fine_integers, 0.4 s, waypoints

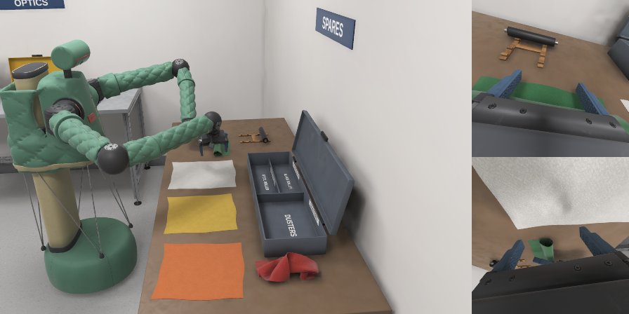R 789 -239 869, 0 42 -91, -98 -16 -7, 110. L 848 -6 839, 94 2 -35, 2 -100 0, 109. Base. Camera 849 -2092 1686, 2 91 -42, 100 -3 -2
78851,-23853,86945,-21296,17863,3987,11000,84817,-553,83917,-25732,-277,-17805,10858,0,0,0

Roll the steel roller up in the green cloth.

78864,-23867,86928,-21294,17865,3989,11000,80606,-382,85247,-23805,-199,-20256,10858,1,0,0
